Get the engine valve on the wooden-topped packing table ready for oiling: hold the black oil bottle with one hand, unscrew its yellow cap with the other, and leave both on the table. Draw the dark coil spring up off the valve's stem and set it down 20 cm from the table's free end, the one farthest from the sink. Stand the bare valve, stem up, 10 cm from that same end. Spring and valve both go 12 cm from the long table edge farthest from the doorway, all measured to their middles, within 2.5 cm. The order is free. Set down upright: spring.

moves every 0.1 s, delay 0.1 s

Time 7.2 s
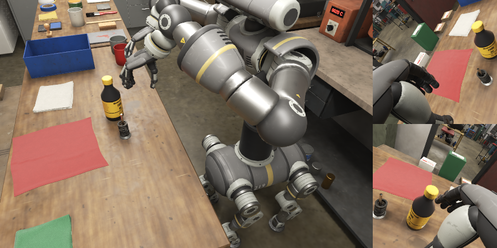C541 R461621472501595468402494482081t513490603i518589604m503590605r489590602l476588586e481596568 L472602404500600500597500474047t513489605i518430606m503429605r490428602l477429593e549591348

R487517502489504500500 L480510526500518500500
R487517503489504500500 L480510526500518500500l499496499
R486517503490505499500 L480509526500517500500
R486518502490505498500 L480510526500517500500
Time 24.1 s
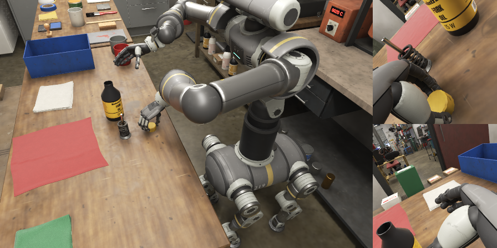C541 R444633485462550422410500544081t513489603i518589604m503590605r489590602l476587586e499613585 L469673441500600500594500533032t513483605i518439605m503439606r489446602l477444592e511600377

hold
Lt500501500i499499500m500499500r500498500l500498500
Li500498500m500498500r500497500l500497500
Lt500505500i500494500m500495500r500494500l500494500
Lt500507500i500492500m500492500r500490500l500488500
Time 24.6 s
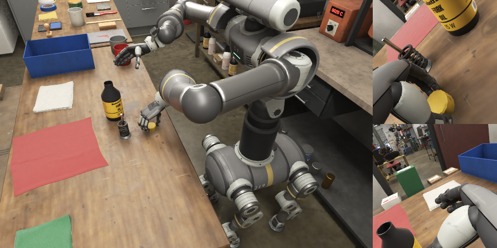C541 R444633485462550422410500544081t512489603i518589604m503590605r489590602l476588586e499613585 L469673441500600500594500533036t513486605i517437606m503436606r489443602l477441592e511600377

Lr500489500l500488500
Lr500490500
Ll500496500
hold
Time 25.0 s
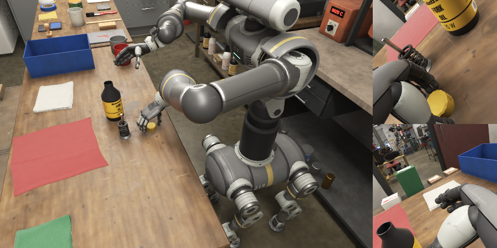C541 R444633485462550422410500544081t512489603i518589604m503590605r489590602l476588586e499613585 L469673441500600500594500533050t513492605i517430606m503429606r489430602l477428592e511600377

hold
hold
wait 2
L500494500e501493500
L498484499e502487499
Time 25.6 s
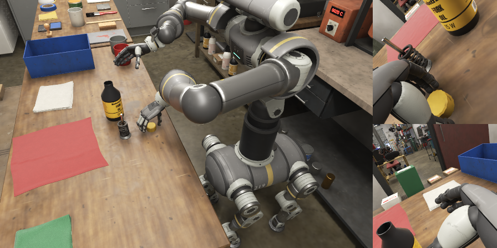C541 R444633485462550422410500544081t512489603i518589604m503590605r489590602l476588586e499613585 L469673441500600500594500533050t513492605i517430606m503429606r489429602l477427592e511600377

L497473499e504481497
L496465498e506477496
L493458497e508474496
L491456496i500499500l500499500e510474496
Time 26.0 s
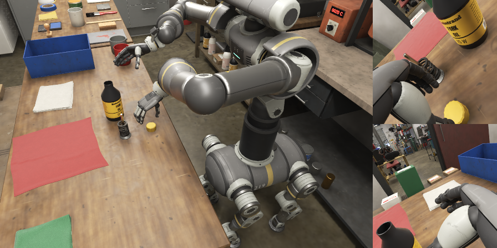C541 R444633485462550422410500544081t512489603i518589604m503590605r489590602l476588586e499613585 L467660440500600500594500533050t513492605i517430606m503429606r489429602l477427592e512592376

L483461492t500501500r500499500e509479496
L472471488e506487497
R499501500 L465485485e501497500
L463496484l499499499e498503501
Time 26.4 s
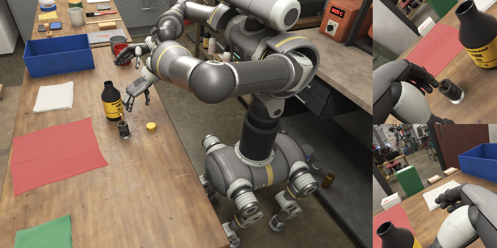C541 R443633485462550422410500544081t512489603i518589604m503590605r489590602l476588586e500613585 L456645435500600500594500533052t513493605i517429606m503429606r489428602l477426592e516584374

L470502487e496505503
L478503491l499500500
L488502495
L496501498l501501500
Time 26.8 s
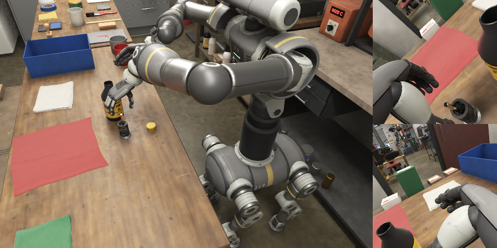C541 R443633485462550422410500544081t512489603i518589604m503590605r489590602l476588586e500613585 L446645431500600500594500533052t513493605i517429606m503429606r489428602l476426592e514586375

hold
hold
L499509500t500499500i500501500m500501500r500502500l500502500
L499517500i500500499m500501499
